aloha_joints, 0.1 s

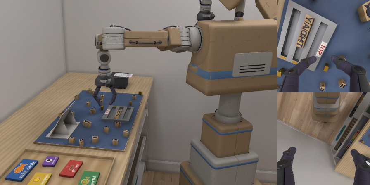R joints 148 -13 -118 75 -63 64 90, 347 -12 351, 0 0 -100, 0 100 0, 126, tips 0 -74 146, 0 74 147. L joints 63 99 -74 106 -77 1 10, 206 576 69, 0 -1 -100, -4 100 -1, 34, tips 0 25 146, 0 -25 147. Torso joints 492. Base. Camera -1132 834 629, 89 -29 -35, -30 -95 2
[1.097, 1.734, -1.300, 1.855, -1.340, 0.021, 0.172, 0.27, 0.000, 0.025, 0.146, 0.000, -0.025, 0.147, 2.591, -0.224, -2.057, 1.317, -1.101, 1.114, 1.567, 1.00, 0.000, -0.074, 0.146, 0.000, 0.074, 0.147, 0.492, 0.000, 0.000, 0.000]

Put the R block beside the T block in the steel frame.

[1.080, 1.662, -1.287, 1.611, -1.337, 0.036, 0.283, 0.27, 0.000, 0.026, 0.146, 0.000, -0.025, 0.147, 2.591, -0.222, -2.056, 1.319, -1.102, 1.114, 1.567, 1.00, 0.000, -0.074, 0.146, 0.000, 0.074, 0.147, 0.492, 0.000, 0.000, 0.000]
